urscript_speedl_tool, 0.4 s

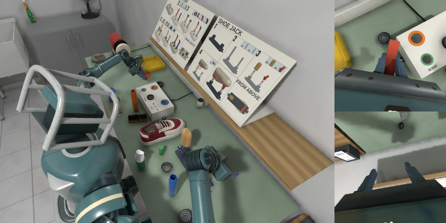R 222 665 367, 64 70 33, -46 0 89, 78. L -154 848 1145, 60 80 1, -21 17 -96, 23. Base. Camera 1749, 0 72 69, 100 0 0

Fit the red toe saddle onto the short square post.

speedl(in_tool([0.000, 0.000, 0.000, 0.00, 0.00, 0.00]), a=5) # right
rq_move(73) # right
speedl(in_tool([0.118, 0.022, -0.045, -0.11, 0.08, 1.04]), a=5) # left
rq_move(254) # left
set_base([0.000, 0.000, 0.000])
